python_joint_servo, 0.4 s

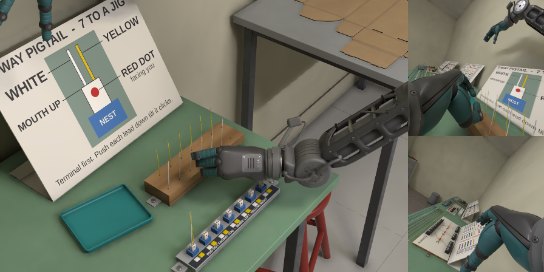R joints 8 7 -26 129 -8 -75 19, 517 -79 405, 40 8 -91, 90 16 41, 96, tips 15 -12 123, 21 106 124, 4 106 125, -13 107 122. L joints -29 28 -33 88 0 37 55, 256 63 91, 27 -86 -44, -88 -3 -48, 6, tips 18 -32 106, 18 -63 108, 6 -43 74, -10 -40 66. Torso joints 544. Base. Camera 830 818 941, -47 -61 -64, -79 62 -1
right.servo_j([0.148, 0.130, -0.453, 2.259, -0.140, -1.313, 0.327])
right.gripper.move(0.096)
right.move_thumb(0.015, -0.012, 0.123)
right.move_index(0.021, 0.106, 0.124)
right.move_middle(0.004, 0.106, 0.125)
right.move_ring(-0.013, 0.107, 0.122)
left.servo_j([-0.501, 0.484, -0.577, 1.540, -0.008, 0.648, 0.954])
left.gripper.move(0.006)
left.move_thumb(0.018, -0.032, 0.106)
left.move_index(0.018, -0.063, 0.108)
left.move_middle(0.006, -0.043, 0.074)
left.move_ring(-0.010, -0.040, 0.066)
torso.move(0.544)
base.move(0.000, 0.000, 0.000)

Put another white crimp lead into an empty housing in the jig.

right.servo_j([0.147, 0.130, -0.453, 2.258, -0.142, -1.311, 0.328])
left.servo_j([-0.625, 0.291, -0.601, 1.338, 0.175, 0.999, 1.087])
left.move_thumb(0.018, -0.032, 0.107)
left.move_middle(0.006, -0.044, 0.074)
